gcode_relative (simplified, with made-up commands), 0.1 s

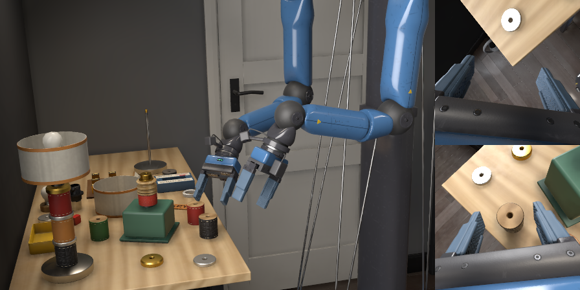R 512 -66 106, 65 36 -67, 49 -87 0, 74. L 522 137 164, 49 -9 -87, -86 -24 -46, 94. Base. Camera 1283 1199 659, -52 -82 -26, -84 54 -4

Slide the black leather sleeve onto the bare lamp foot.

T1 G91 G1 X3.2 Y1.9 Z-12.2
